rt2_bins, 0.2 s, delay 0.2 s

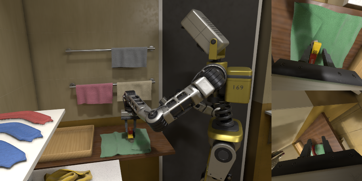R 413 -110 94, 69 11 -71, -70 -11 -70, 34. L 484 180 84, 2 1 -100, 86 51 2, 37. Base. Camera -9 1129 571, 42 -88 -23, -91 -42 -3

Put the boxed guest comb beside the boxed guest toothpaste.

0 128 128 128 128 128 128 176 128 127 120 128 128 128 169 128 128 128
